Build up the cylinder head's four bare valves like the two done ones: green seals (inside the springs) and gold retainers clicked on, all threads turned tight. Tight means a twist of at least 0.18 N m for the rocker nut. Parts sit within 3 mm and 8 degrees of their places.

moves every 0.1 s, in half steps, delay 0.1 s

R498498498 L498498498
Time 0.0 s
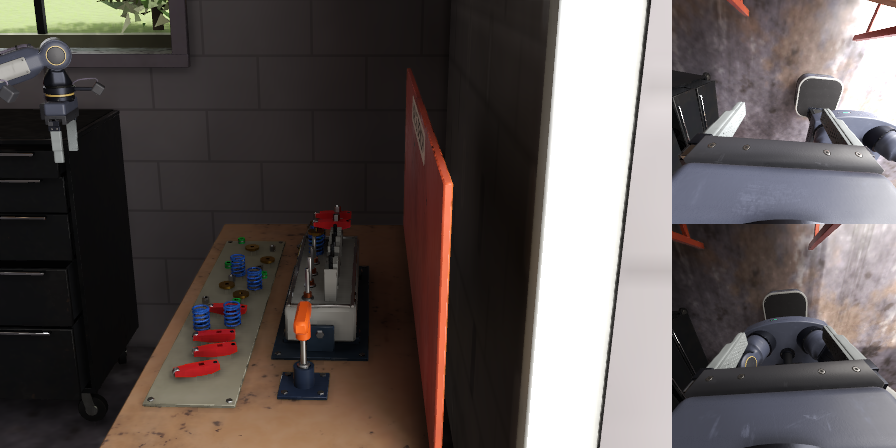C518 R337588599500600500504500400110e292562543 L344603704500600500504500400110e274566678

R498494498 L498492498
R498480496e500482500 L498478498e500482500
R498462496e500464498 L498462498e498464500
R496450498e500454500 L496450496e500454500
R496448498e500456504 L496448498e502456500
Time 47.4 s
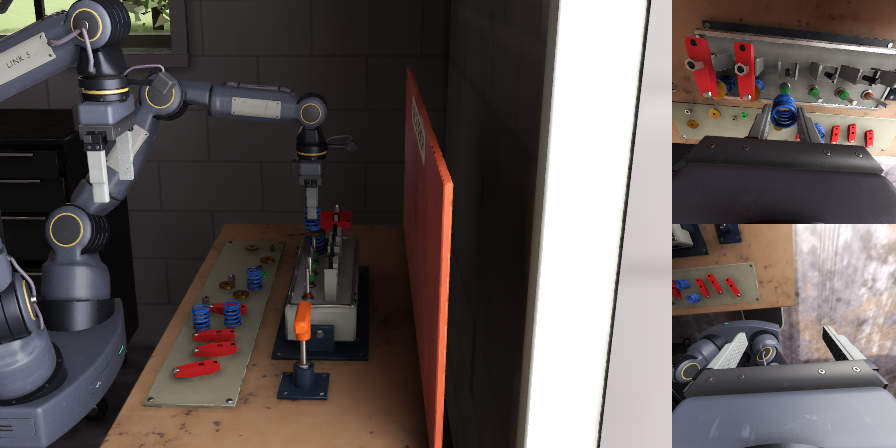C518 R420574529500600500496500400110e349547542 L488630671500600500495500400036e409563672

L498526502
L496526502e505506510
L498516500
hold
hold
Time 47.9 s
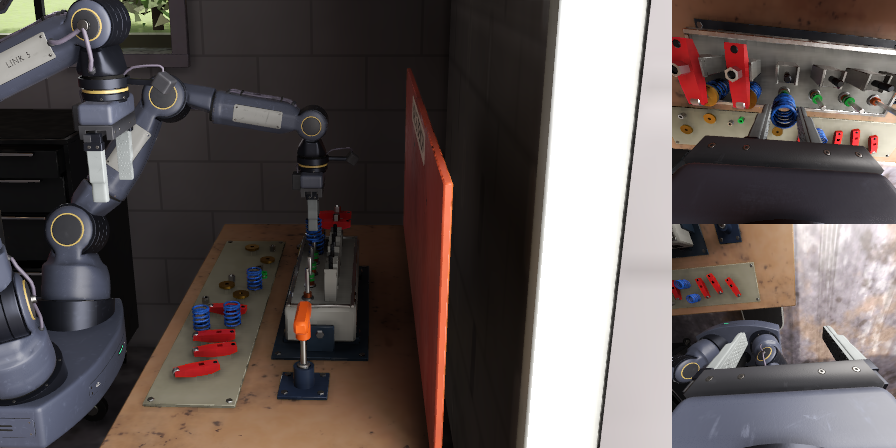C518 R420574529500600500496500400110e349547542 L488636671500600500495500400036e411564673

hold
L496510500
L496524500
L498530500
L498528500
L498526500
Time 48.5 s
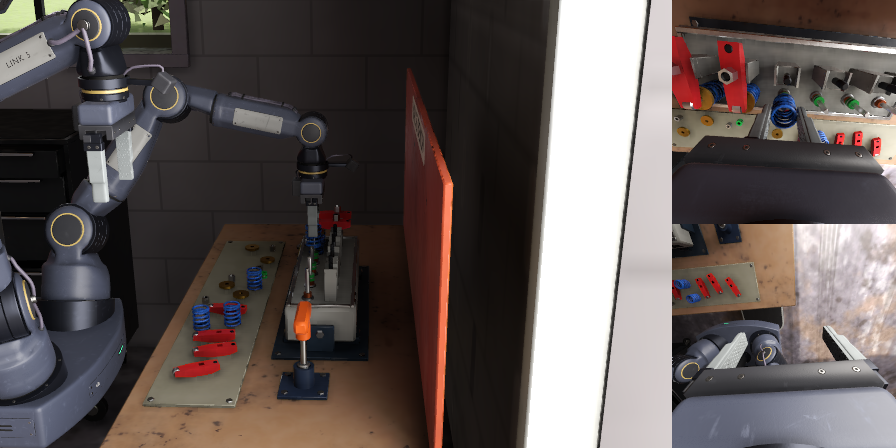C518 R420574529500600500496500400110e349547542 L488640671500600500495500400036e411565674

L498526500
L498528500
L496526498
L498518498
L498510500
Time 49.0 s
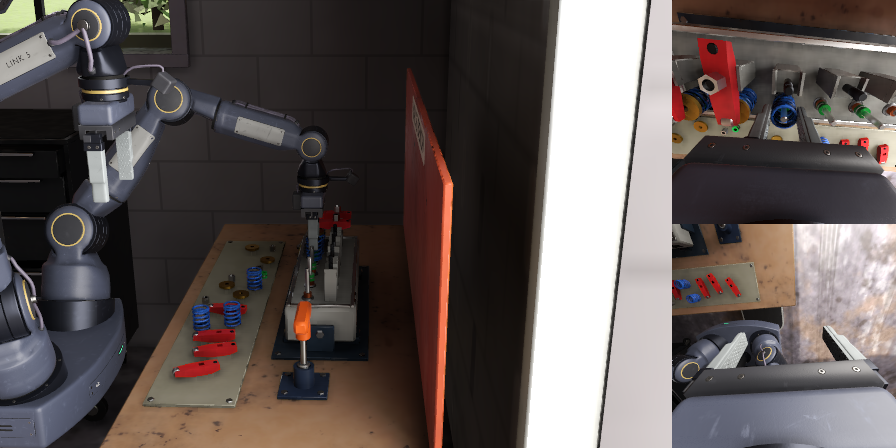C518 R420574529500600500496500400110e349547542 L488648671500600500495500400036e413566674

L498506500
L498504500
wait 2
L498498498500500500510
L498498498500500500508
hold
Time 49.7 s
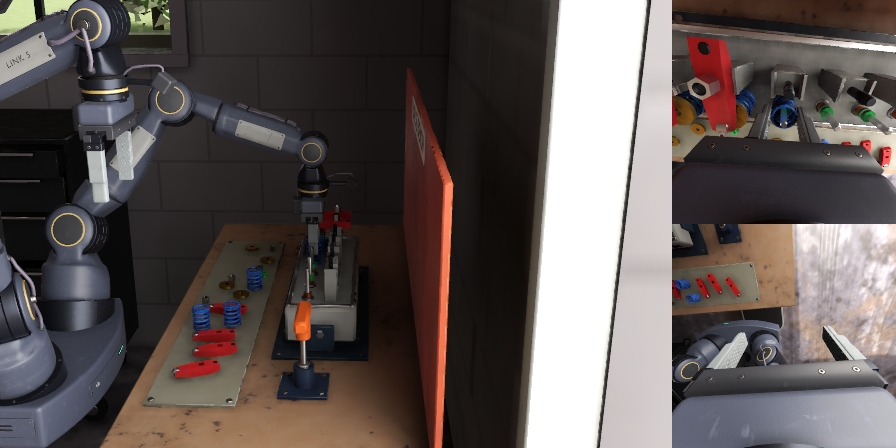C518 R420574529500600500496500400110e349547542 L488650671500600500495500400036e414567674

hold
hold
hold
hold
L498486500
L498472500500500500486
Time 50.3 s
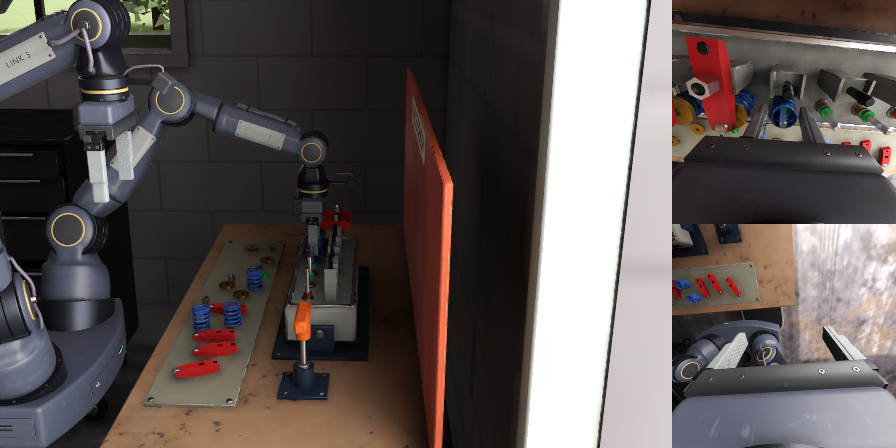C518 R420574529500600500496500400110e349547542 L488650671500600500495500400044e414567674

L498450500
L496434502
L487422511
L474432523500500500492
L456466543
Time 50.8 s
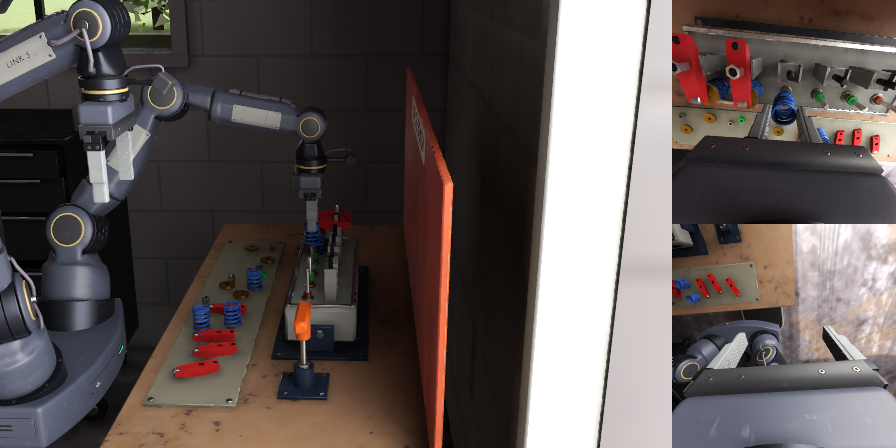C518 R420574529500600500496500400110e349547542 L486635672500600500495500400036e410564674

L440508561
L437536565500500500500
L440546563
L444554560
L446560556
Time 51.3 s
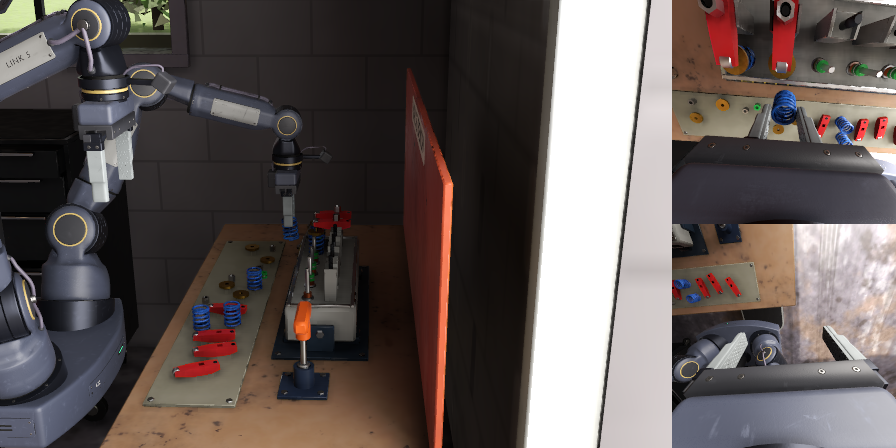C518 R420574529500600500496500400110e349547541 L472640688500600500495500400036e398559680

L447564552
L449566550
L455570547
L458574543
L469566530
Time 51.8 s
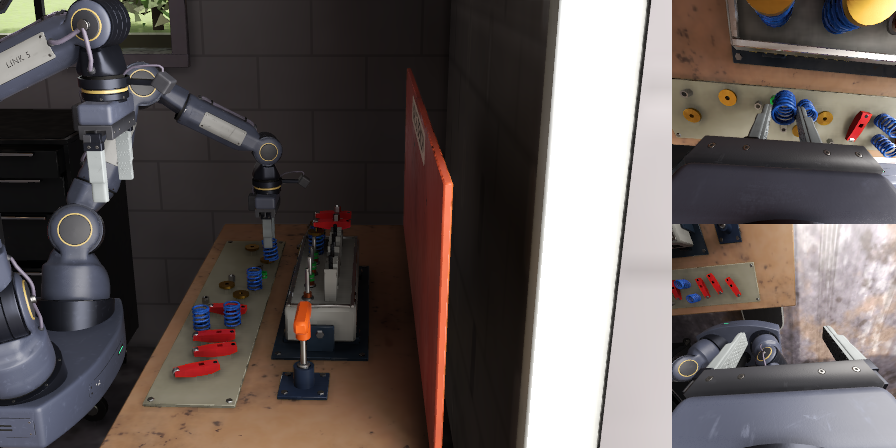C518 R420574529500600500496500400110e349547541 L459659701500600500495500400036e394559685

L480556518
L487542509
L492528505
L496514500
L498506500
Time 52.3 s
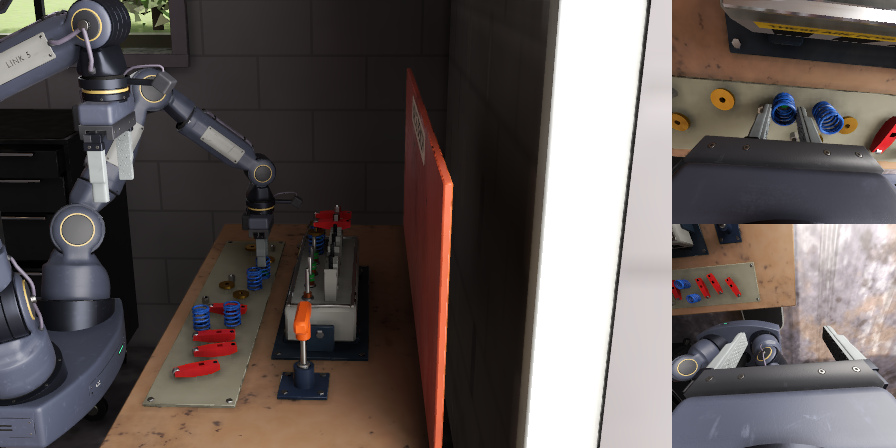C518 R420574529500600500496500400110e349547541 L456671705500600500495500400036e397562688

L498506498500500500504
hold
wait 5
L498492498500500502490
L498476498
L498450500
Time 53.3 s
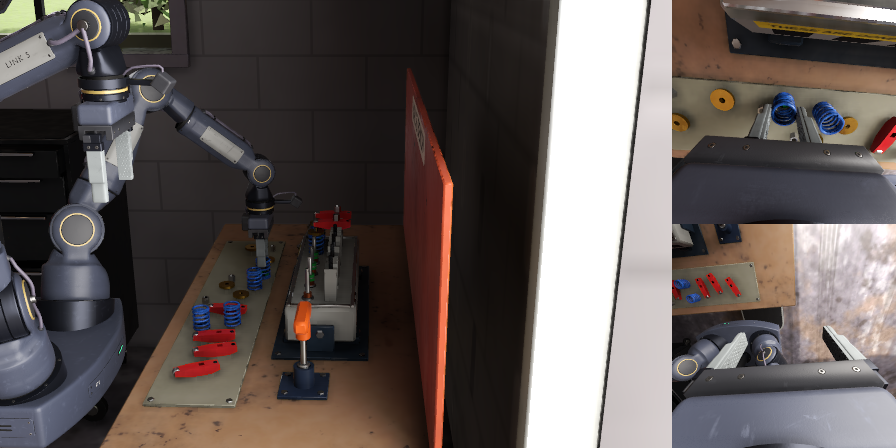C518 R420574529500600500496500400110e349547541 L456670705500600500495500400036e397562688

L498432498
L501412494
L509404487
L520402478
L529408467
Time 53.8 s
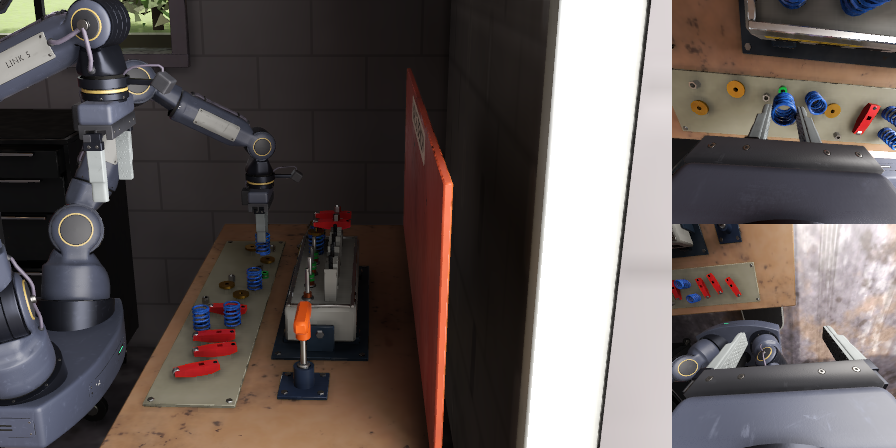C518 R419574529500600500496500400110e349547541 L457652704500600500495500400035e390557685

L539416453
L546426445
L554438440
L557446435
L561460431
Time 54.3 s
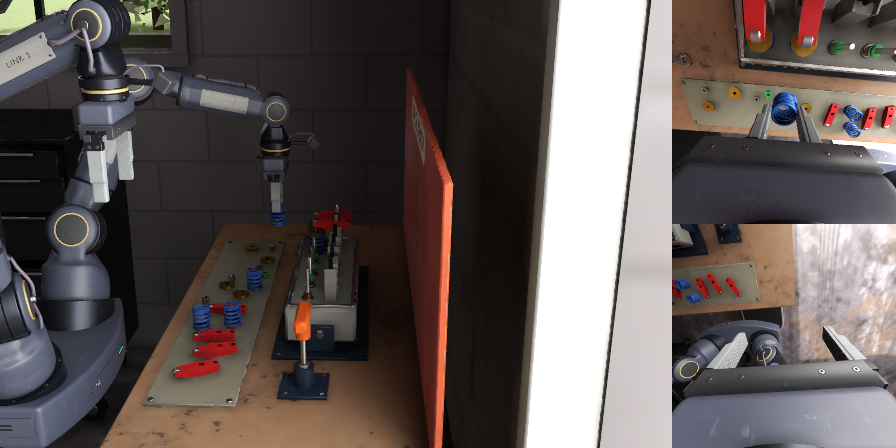C518 R420574529500600500496500400110e349547541 L468631692500600500495500400035e392557681

L563468429
L559482433
L552496440
L539514455
L525526471
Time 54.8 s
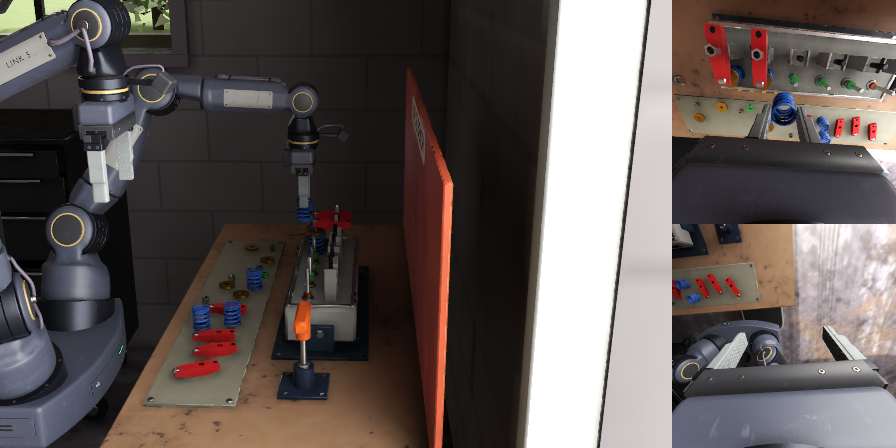C518 R420574529500600500496500400110e349547541 L484625675500600500495500400035e406561675

L511530487
L502530496
L498528500
L496526500
L496514500
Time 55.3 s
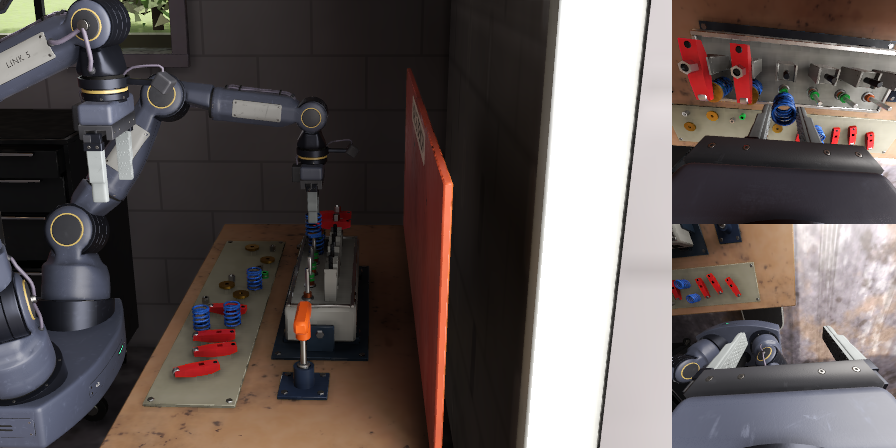C518 R420574529500600500496500400110e349547542 L488632671500600500495500400035e410564673

hold
hold
L498510500
L500522500
L498528500
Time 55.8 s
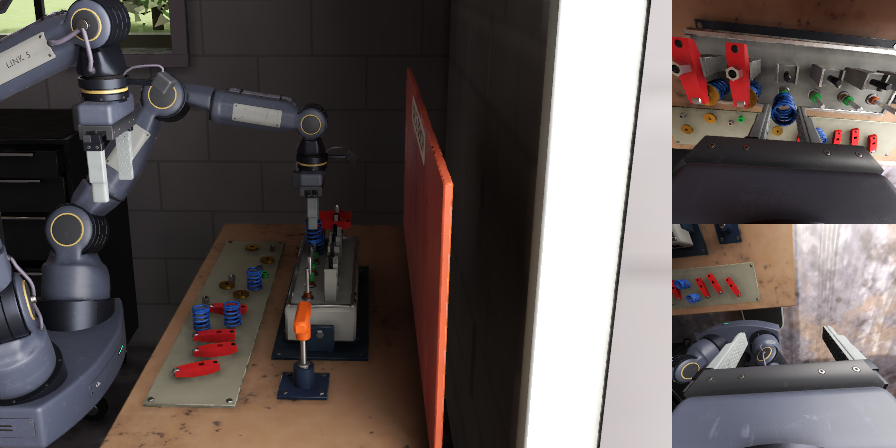C518 R420574529500600500496500400110e349547542 L488636671500600500495500400035e410564674

L498528498
L498528498
L498528500
L498526502
L496524500
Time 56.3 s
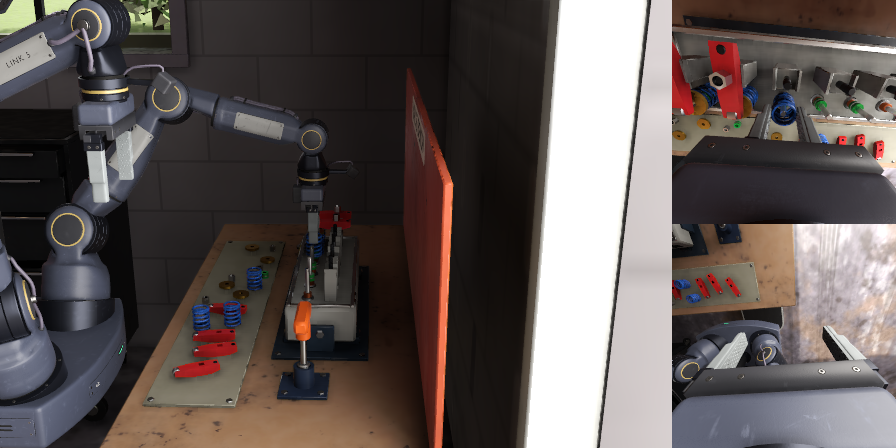C518 R420574529500600500496500400110e349547542 L488644671500600500495500400035e412565674

L496520498
L498510498
L498506500
L498504500
hold
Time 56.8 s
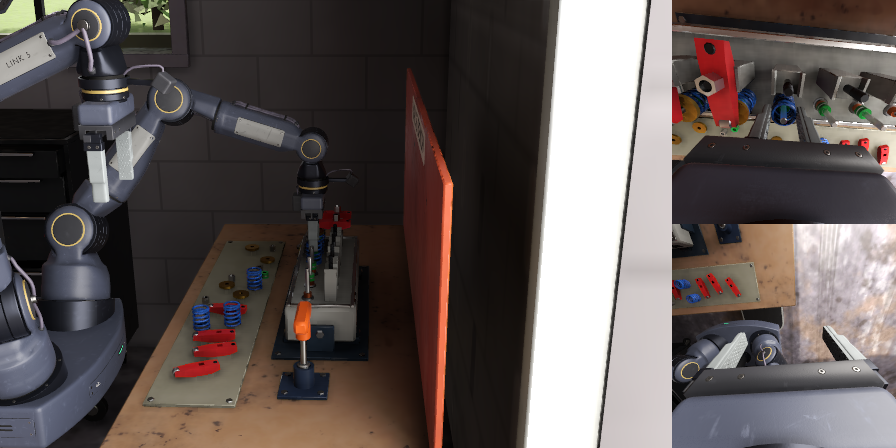C518 R420574529500600500496500400110e349547542 L488648671500600500495500400035e413566674

hold
L498500498500500500510
L498500498500500500509
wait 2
L498498500
hold
L498490500
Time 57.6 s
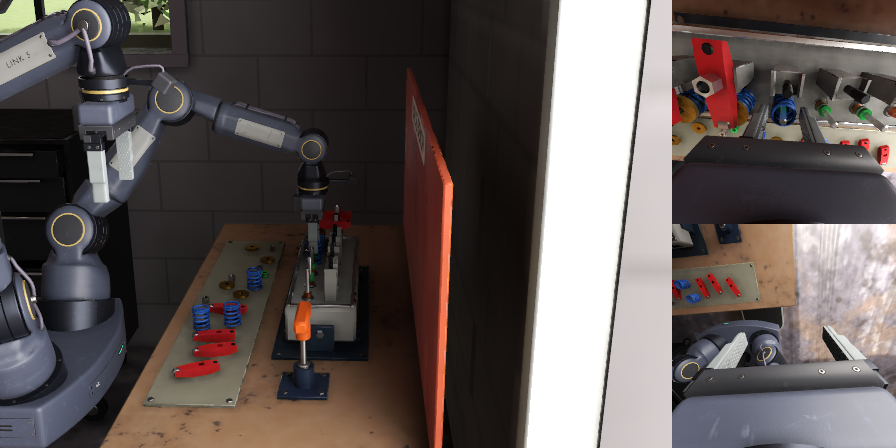C518 R420574529500600500496500400110e349547541 L488649671500600500495500400044e413566674

L498480500
L498462500
L498442500
L485436512
L465444534
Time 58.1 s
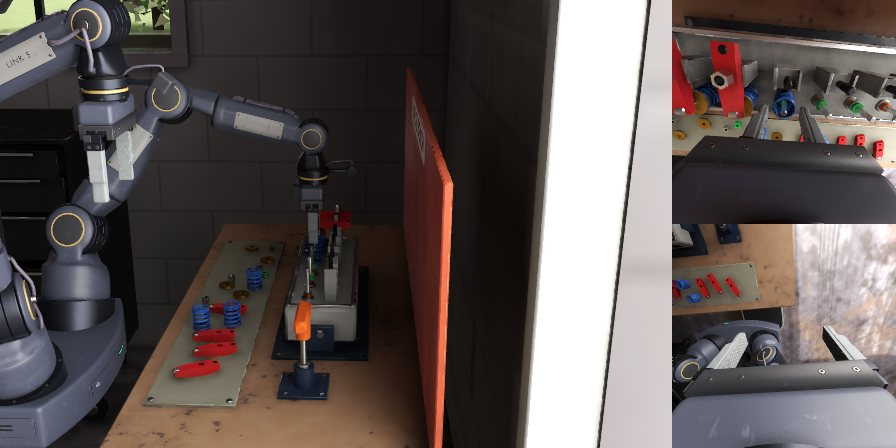C518 R420574529500600500496500400110e349547542 L488641671500600500495500400044e411565674

L446474558500500500485
L433510572
L428536576
L431550572
L435560569
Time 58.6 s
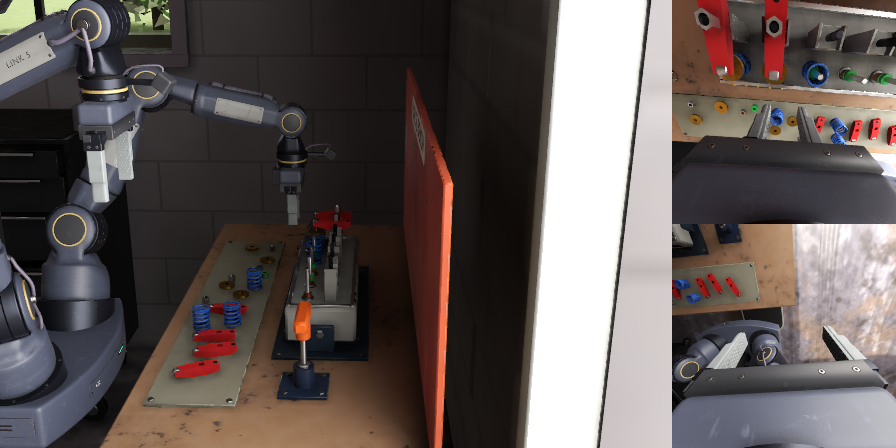C518 R419574529500600500496500400110e349547541 L475638685500600500495500400030e399559680

L441568565
L446576556
L451588550
L464584536
L476570523
